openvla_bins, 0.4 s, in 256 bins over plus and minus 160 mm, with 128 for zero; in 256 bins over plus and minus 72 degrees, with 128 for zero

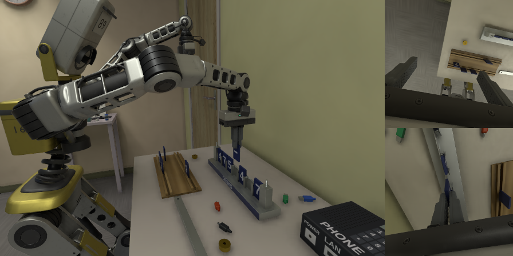R 154 56 685, 4 96 27, -96 11 -26, 5. L -20 -275 954, 4 96 26, 25 24 -94, 110. Base. Camera 392, -4 -96 -26

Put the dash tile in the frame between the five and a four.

128 138 131 128 128 128 0 128 128 128 128 128 128 255 128 128 128
